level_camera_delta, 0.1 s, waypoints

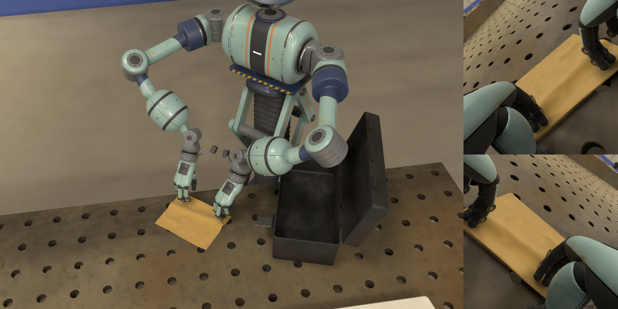R -195 1194 1003, 3 100 7, -41 8 -91, 35, tips 15 22 124, 23 72 125, 6 72 125, -10 40 66. L -62 1194 925, 6 100 6, 63 -9 77, 34, tips 15 -23 125, 23 -71 125, 6 -71 125, -10 -40 66. Camera 1212, -3 71 71, 100 4 0

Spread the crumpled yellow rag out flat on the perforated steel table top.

R492487494500500500492t500504500i500496500m500496500r500500500 L494488493500500500492t500496499i500504500m500504500r500499500
